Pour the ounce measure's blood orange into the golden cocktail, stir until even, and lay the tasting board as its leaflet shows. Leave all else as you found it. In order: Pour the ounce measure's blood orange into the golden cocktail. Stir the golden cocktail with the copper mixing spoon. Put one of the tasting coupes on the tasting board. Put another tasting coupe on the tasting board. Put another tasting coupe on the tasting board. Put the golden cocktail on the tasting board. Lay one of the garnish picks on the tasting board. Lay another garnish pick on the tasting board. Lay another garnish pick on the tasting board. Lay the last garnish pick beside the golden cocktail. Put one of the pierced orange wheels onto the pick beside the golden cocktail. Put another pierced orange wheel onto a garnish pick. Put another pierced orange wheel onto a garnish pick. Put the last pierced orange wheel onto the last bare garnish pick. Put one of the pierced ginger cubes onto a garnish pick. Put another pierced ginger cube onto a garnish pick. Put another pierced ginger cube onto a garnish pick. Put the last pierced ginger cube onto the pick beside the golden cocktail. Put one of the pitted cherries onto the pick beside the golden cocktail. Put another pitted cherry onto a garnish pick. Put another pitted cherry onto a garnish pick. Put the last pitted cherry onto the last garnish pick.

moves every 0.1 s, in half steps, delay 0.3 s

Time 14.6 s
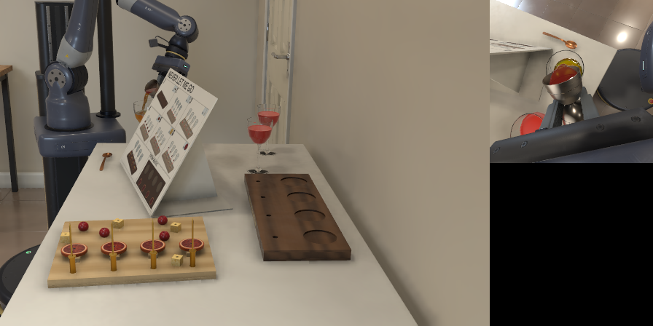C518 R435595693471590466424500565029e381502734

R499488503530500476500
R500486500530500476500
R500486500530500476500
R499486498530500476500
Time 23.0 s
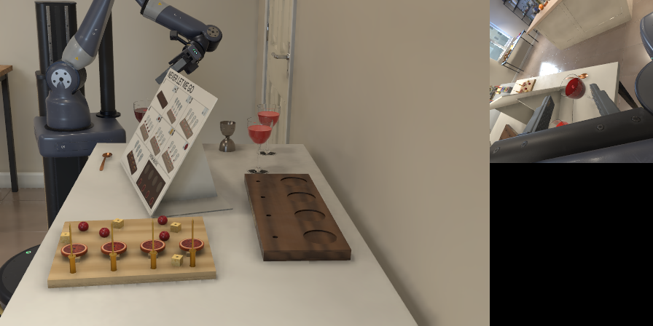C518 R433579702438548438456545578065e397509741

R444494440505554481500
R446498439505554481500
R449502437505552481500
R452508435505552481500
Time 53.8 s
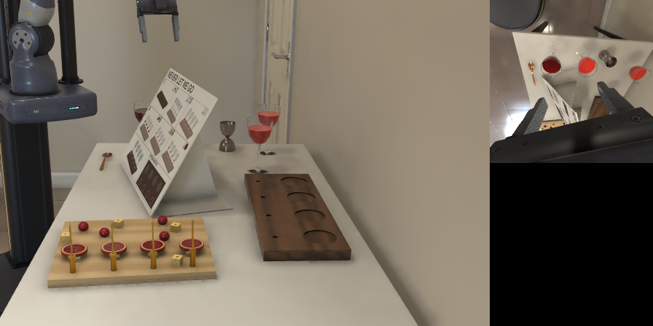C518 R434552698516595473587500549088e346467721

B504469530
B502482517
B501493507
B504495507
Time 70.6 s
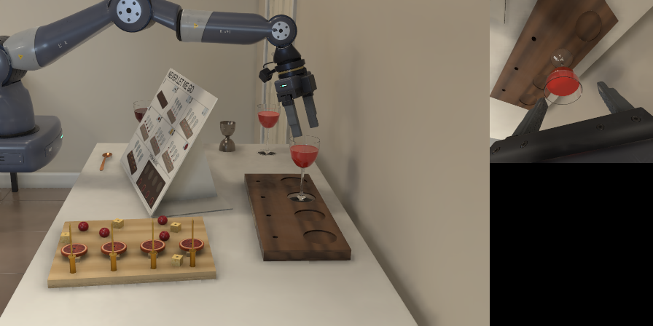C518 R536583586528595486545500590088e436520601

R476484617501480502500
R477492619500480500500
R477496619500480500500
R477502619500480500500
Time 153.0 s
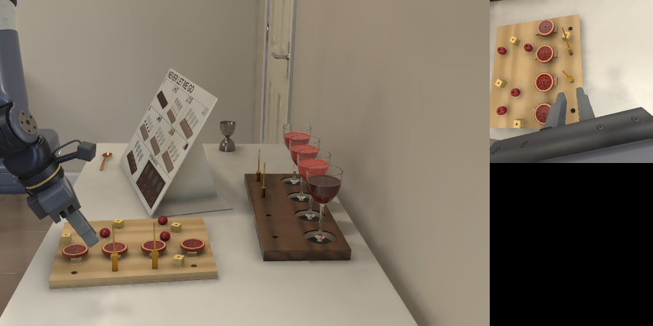C518 R438612483546587521541500409020e390492514

hold
hold
R510506504
R521514509
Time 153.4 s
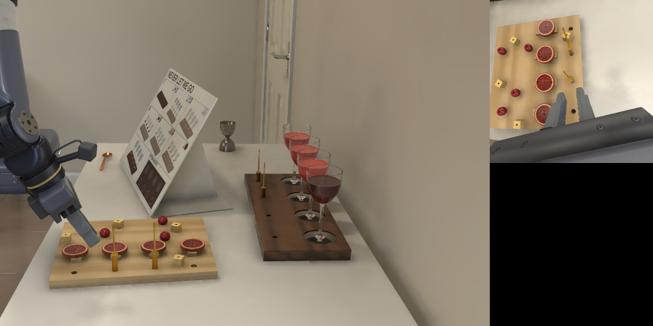C518 R438612484546587521541500409020e390492514

R529522514
R533524517
R529520514
R521512509
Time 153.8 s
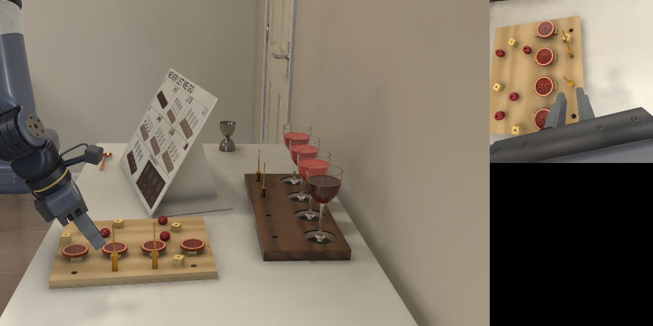C518 R442615485546587521541500409020e393494513

R510506504
hold
hold
hold
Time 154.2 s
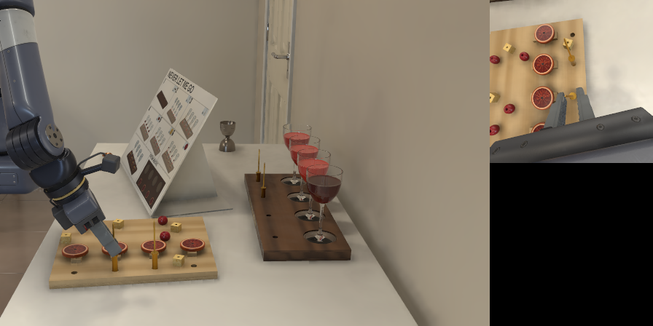C518 R447619487545587521541500409020e397496513

R498498501500500500480
hold
hold
hold
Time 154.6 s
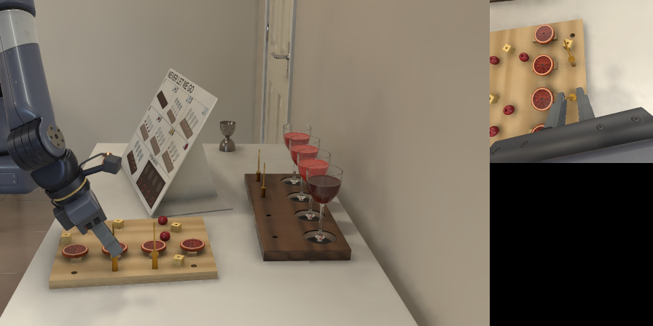C518 R447619487546587521541500409014e397496513

hold
hold
R500486500
R501472504
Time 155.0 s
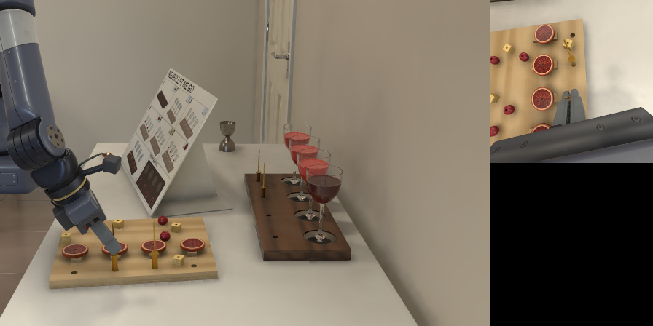C518 R447619487545587521541500409002e397496513

R512456515
R529446529
R554450556500498500500
R573460576500496500500
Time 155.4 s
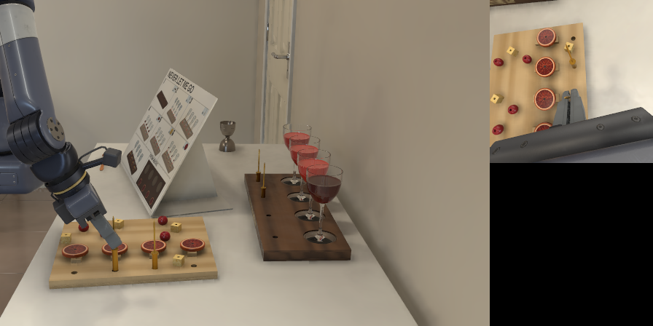C518 R448613488546587521541500409002e396493516

R584470587
R587480588499496498500
R587488588
R589492589502496499500
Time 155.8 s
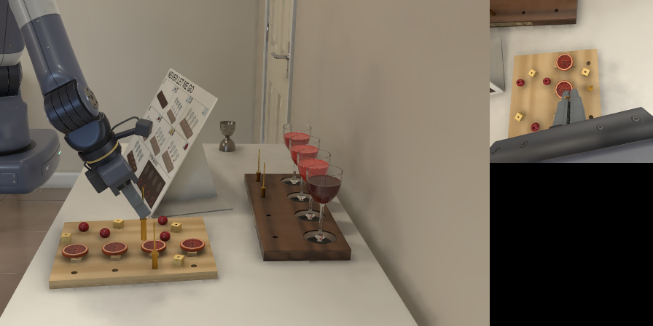C518 R463604502545587521542500409002e402487528

R590496591502496499500
R587500588499496498500
R587502588499496498500
R587506588
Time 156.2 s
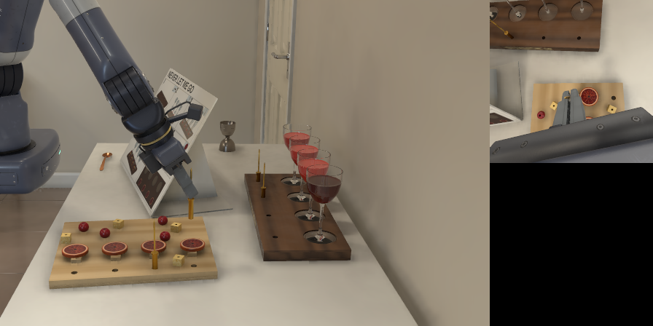C518 R482603521544587523545500411002e411487538

R587512588502496499500
R583516583
R572520573
R555524558499498498500
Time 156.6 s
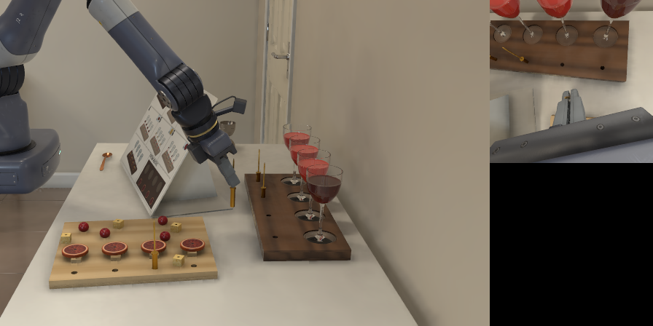C518 R501605540543587523548500412002e422492548

R534522536
R516518518
R504510505
R500502500
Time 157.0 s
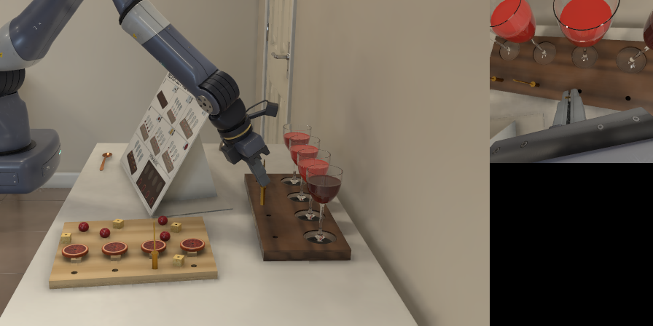C518 R514610553543587524549500413002e431499554

hold
hold
hold
hold
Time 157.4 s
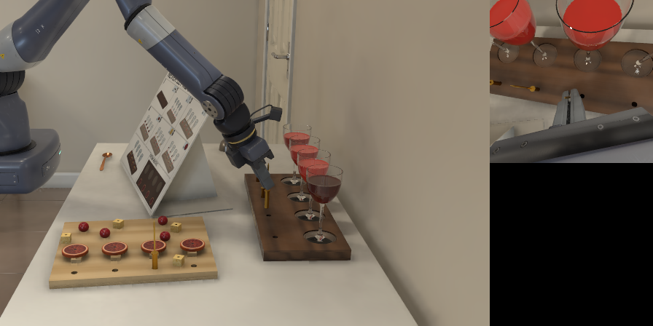C518 R515611554544587524549500413002e432500554

R497498499
R497498497
hold
hold
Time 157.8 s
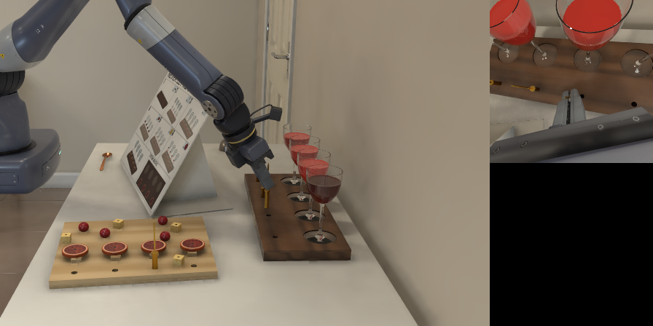C518 R515611553544587524549500413002e432500554

hold
R503506490
R505512481
R504512483
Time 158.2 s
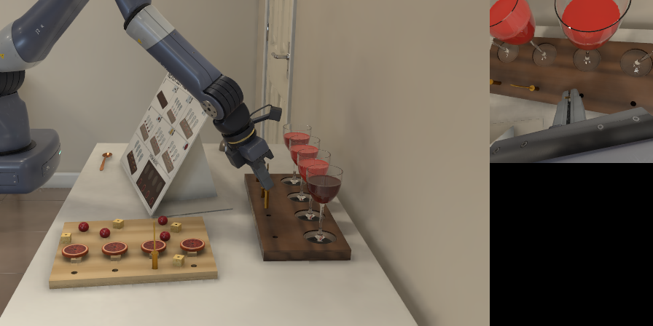C518 R515611553544587524549500413002e432500554

R503506490
R500508496
R497510497
R497512499
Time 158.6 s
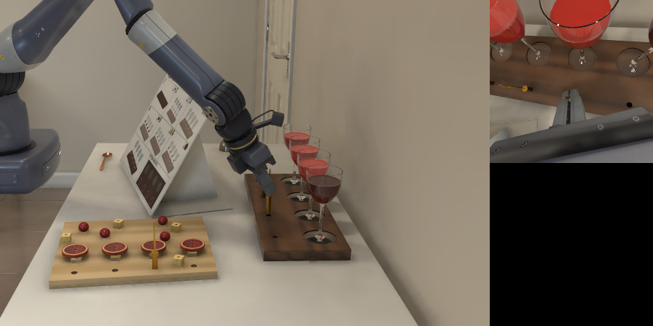C518 R516614550544587524549500413002e433503552

R497512499
hold
hold
R497500499
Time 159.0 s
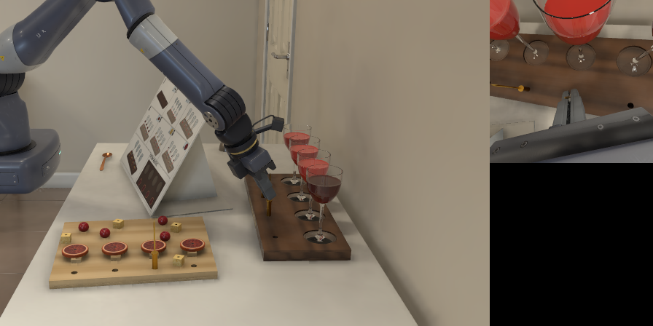C518 R516616550544587524549500413002e434505551

hold
hold
R497506499
R497514499
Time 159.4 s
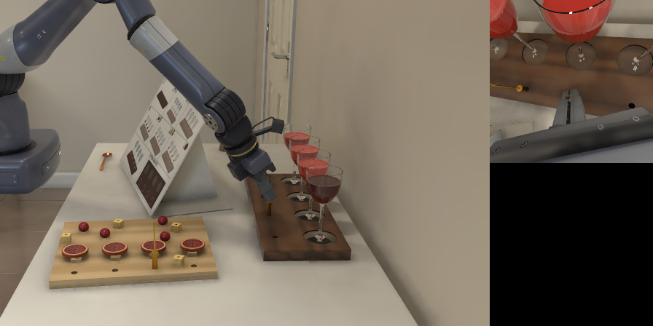C518 R516617550544587524549500413002e435505551

R497518499
R497514499
R497514499
hold
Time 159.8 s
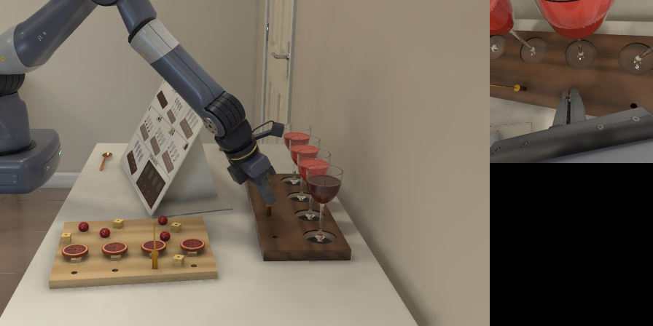C518 R516619550544586524549500413002e435506551

hold
R500500500500500500500
hold
hold
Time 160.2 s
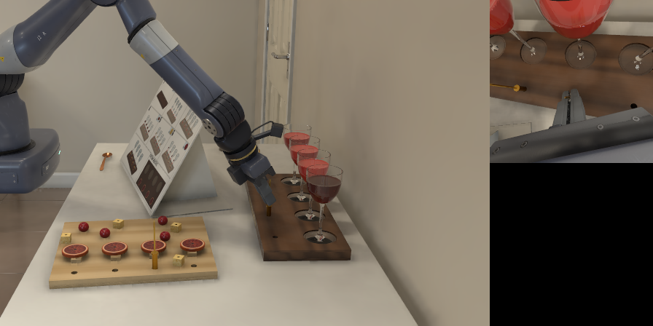C518 R516619550544586525549500413002e436506551

hold
R498498501
hold
hold
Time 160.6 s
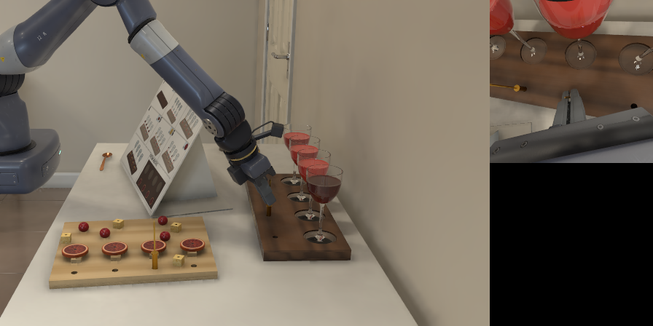C518 R516619550544586525549500413002e435506551

hold
R497506499500500500518
R496510500
R489502500499500503500
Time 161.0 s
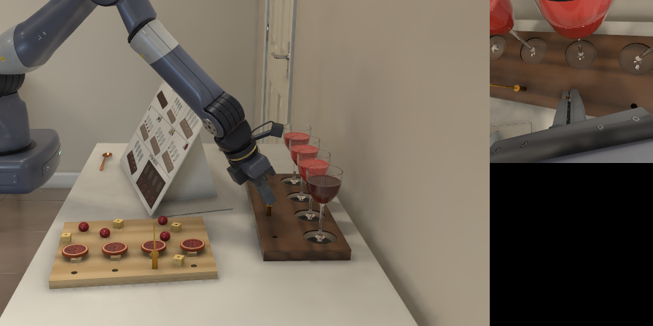C518 R516619550544586525549500413002e435506551

R478480498
R455454485
R434440468
R420438450500502500500
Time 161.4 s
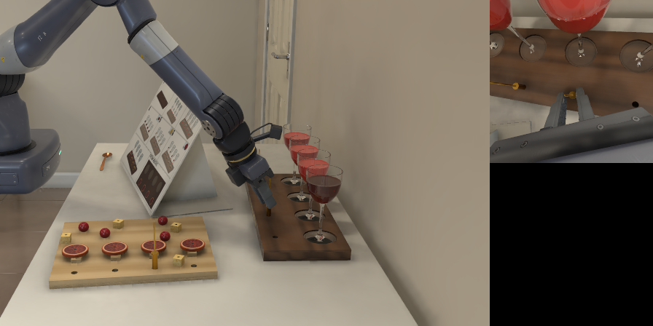C518 R514618550543587524549500413020e434505551

R410442437500504500500
R409450428500504500500
R410458424
R409464418501502502500
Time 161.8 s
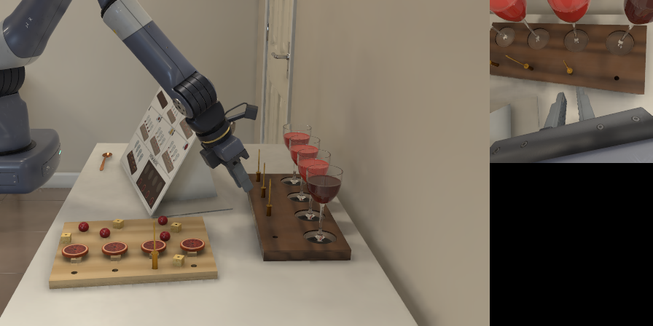C518 R498606540544587523547500412020e421491547

R410470413501504502500
R413478410500504500500
R414486407498504501500
R419496403
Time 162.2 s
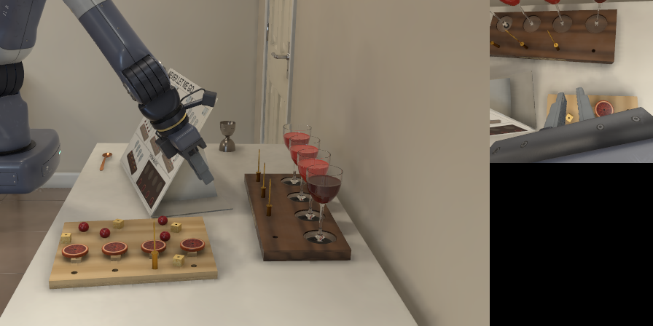C518 R478597523545586523545500411020e407483541

R424508401501502502500
R435530401501504502500
R451548410498504501500
R476562434
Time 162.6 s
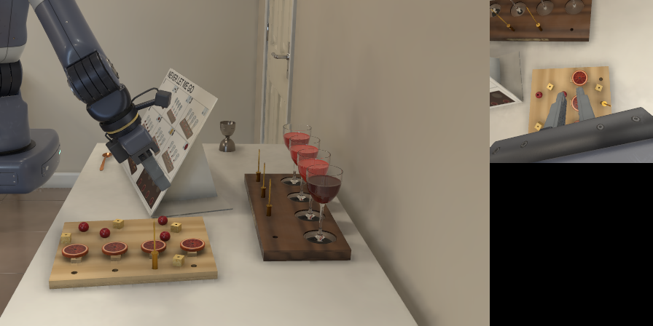C518 R461596503545586522543500410020e397482532

R495566455
R506552476500502500500
R509532490
R506514498
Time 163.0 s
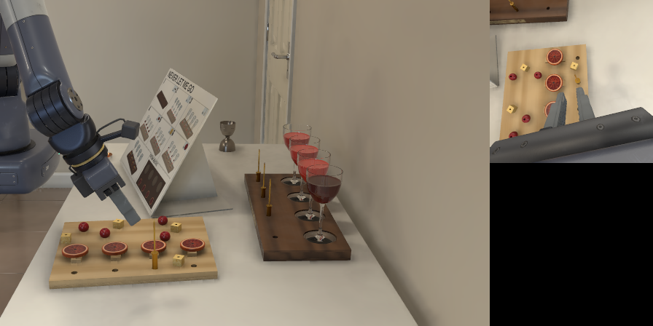C518 R454609488545587521542500409020e398492519

R502504499498500501500
hold
hold
R499498503
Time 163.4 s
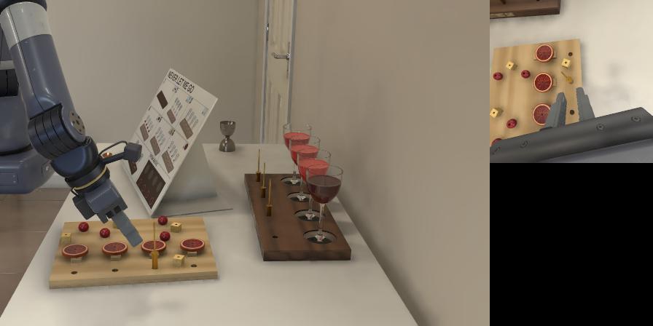C518 R456613486546587520541500409020e400495516

hold
R499498503
R500498504
hold
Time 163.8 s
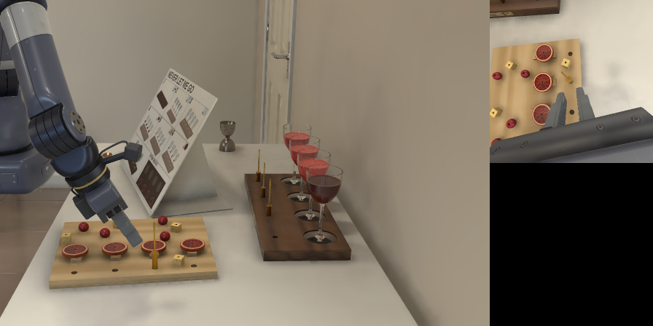C518 R455613486546587520541500409020e400495516

hold
hold
R509506505
R519514510
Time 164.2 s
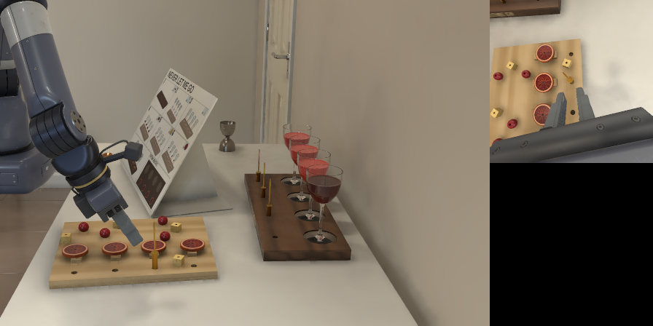C518 R456613487545587520541500409020e400495516

R527520515
R531524518
R527520515
R519514510
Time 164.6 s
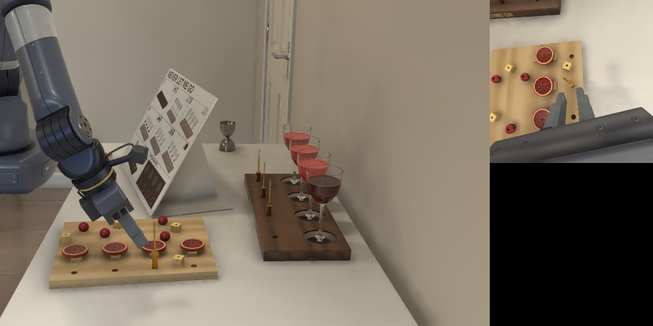C518 R459616488545587520541500409020e403497516

R509506505
hold
hold
hold
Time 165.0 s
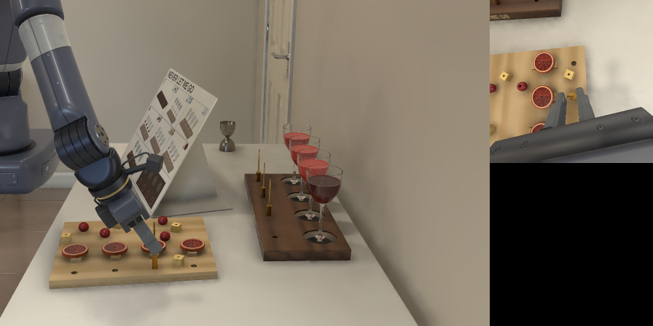C518 R464619490545587520541500409020e407499516

R500498500
R500498500500500500480
hold
hold
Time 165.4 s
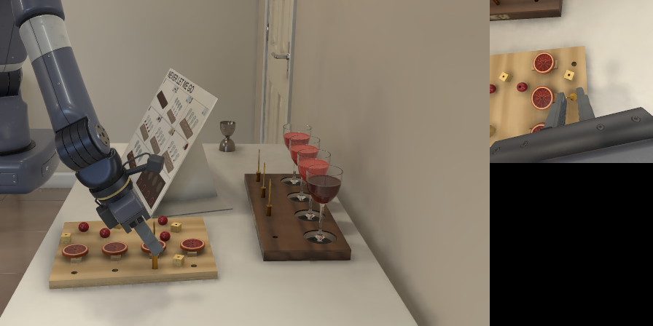C518 R464619490546587520541500409020e407499516

hold
hold
hold
R498498501
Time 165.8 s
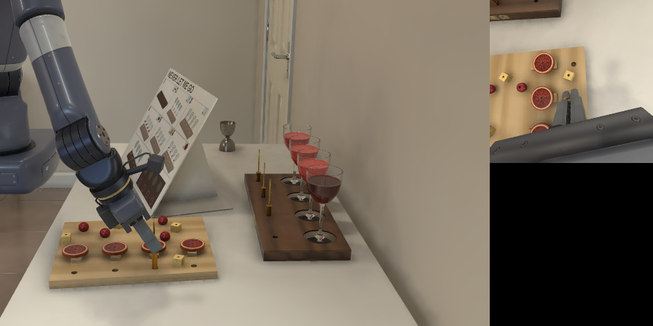C518 R464619490545587520541500409003e407499516

R498486501
R501472502
R510456509
R525446520
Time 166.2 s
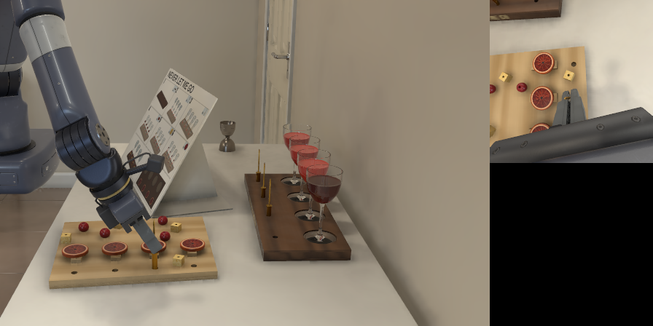C518 R464618490545587520541500409002e406499517

R555450541500498500500
R580464556500496500500
R595480566502494499500
R600490568501494497500
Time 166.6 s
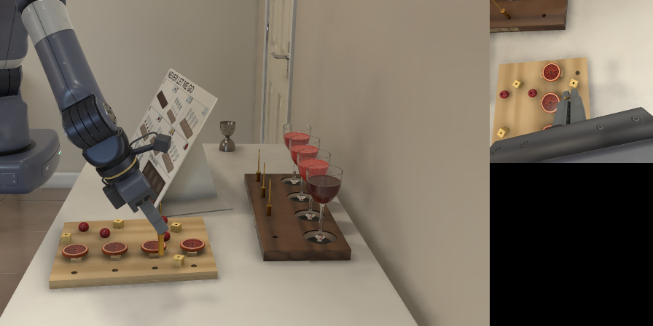C518 R470608495545587520541500409002e407493523

R601500570499496498500
R598504569499496498500
R596512568502494499500
R592516565502494499500
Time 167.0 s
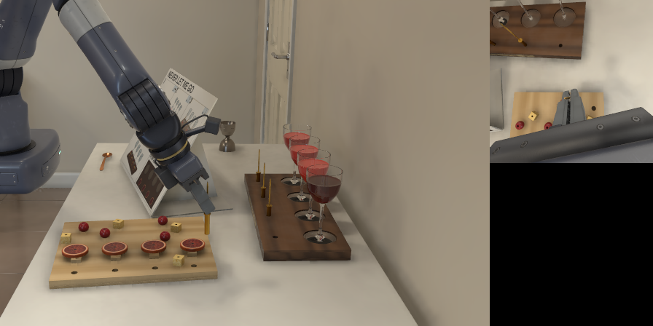C518 R492606509544587522545500411002e417496531

R578520555
R563520544499498498500
R539516528
R521512515
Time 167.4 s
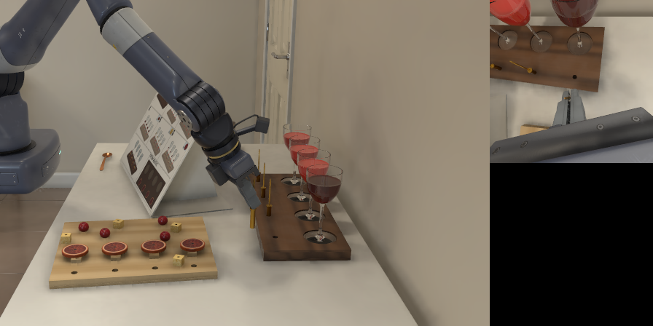C518 R512610522543587524548501412002e429504537

R507506506
hold
hold
hold
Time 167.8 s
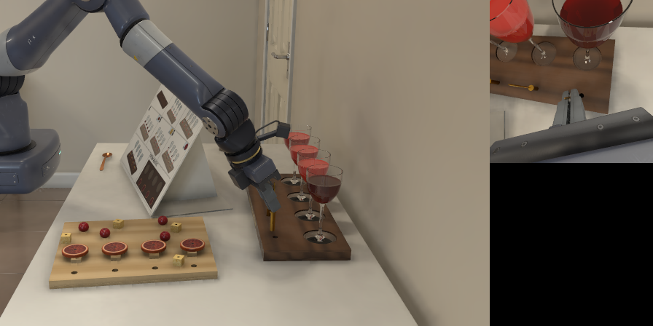C518 R518613526543587524549500413002e433509539

R498498501
hold
R497500499
hold
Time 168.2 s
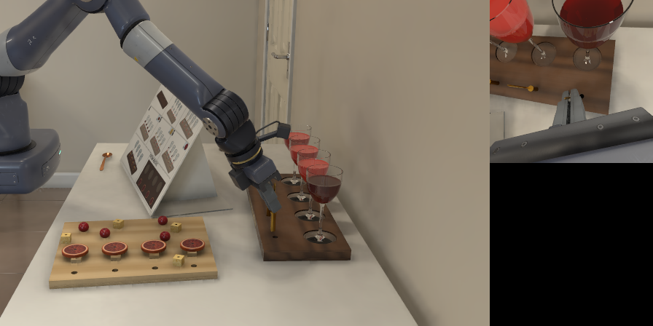C518 R518613526544587524549500413002e433509539

R497498499
hold
hold
R501504491
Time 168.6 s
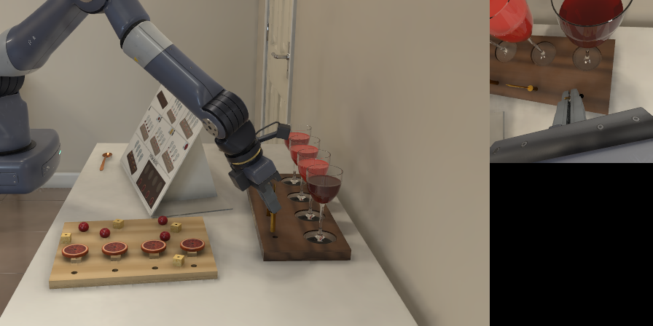C518 R518613526544587524549500413002e433509539

R504508483
R504508483
R503504490
R500504496
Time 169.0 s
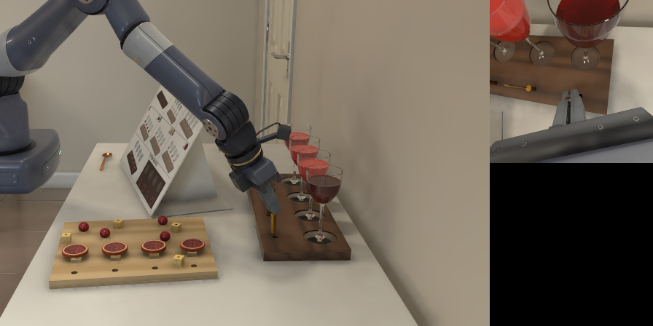C518 R518614524543587524549500413002e433511538

R497510499
R497514499
R497512499
R497506499
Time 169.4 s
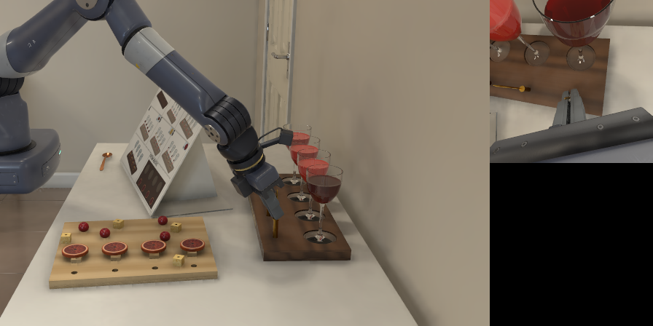C518 R519616523544587525549500413002e434512537

hold
hold
R497506499
R497514499
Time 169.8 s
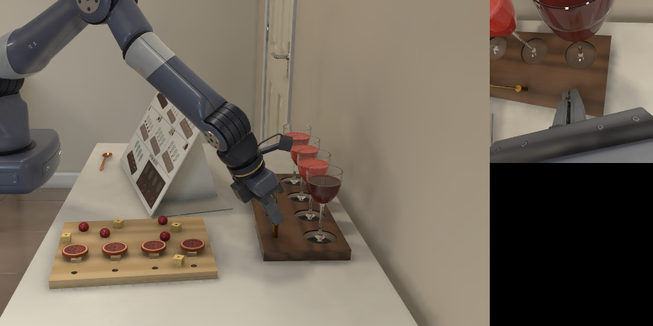C518 R519618522544586525549500413002e435514537

R497518499
R496518500
hold
hold
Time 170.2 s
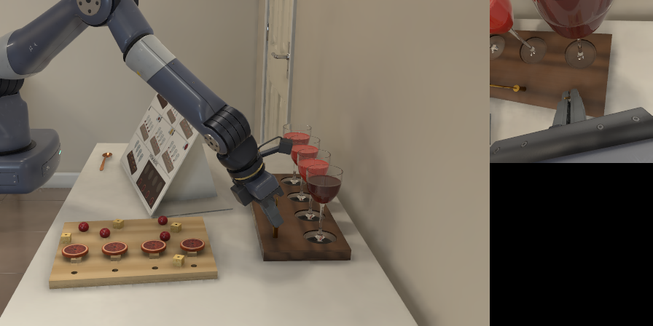C518 R519619522544586525549500413002e435515536

hold
R498508501
R498498501
R496496501
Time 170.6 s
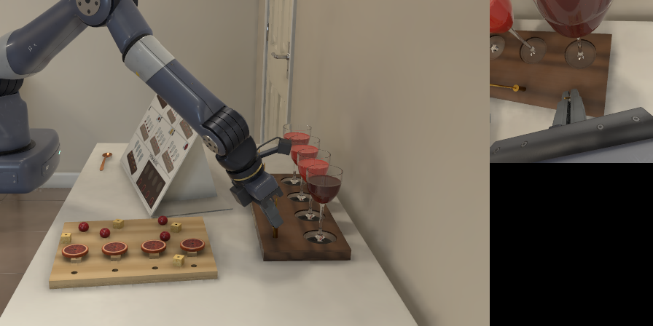C518 R519619522545586525549500413002e435515536

hold
R497496499
hold
R497498499500500500540
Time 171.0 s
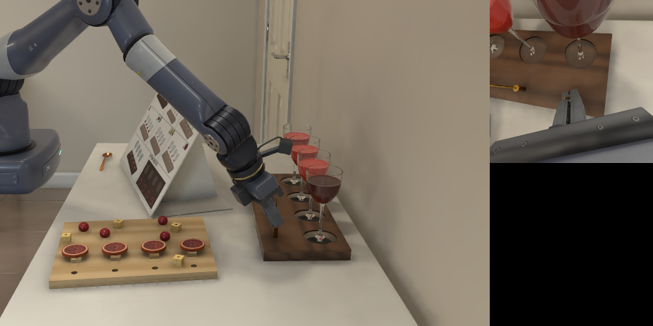C518 R519619523544587524549500413002e435514536

R497498499500500500540
R496496500500500500540
R493484498500500500540
R483472496500498500536
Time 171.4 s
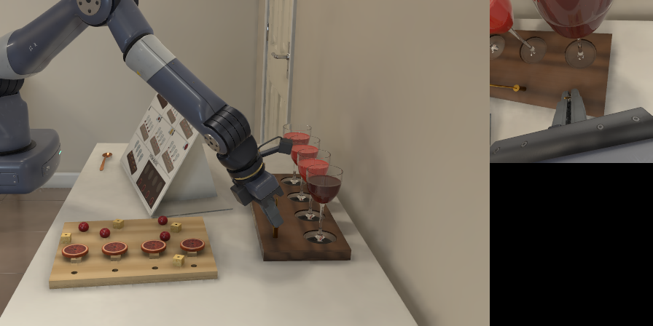C518 R519619522544587525549500413013e435514536

R455462490498496501500
R425460480497492499500
R404466474499484498500
R387478470500478500500
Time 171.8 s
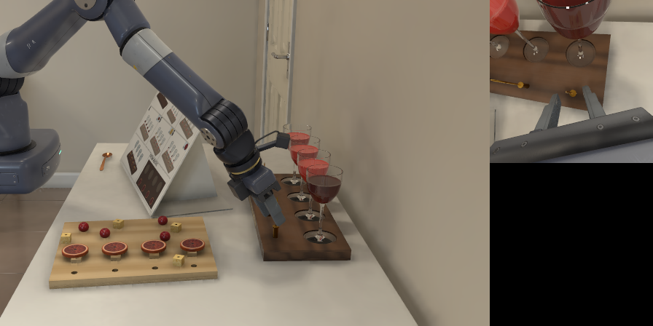C518 R514614521543587525550500413049e431509536

R380486470501474502500
R378492469501474502500
R378498469501474502500
R380502468500474500500
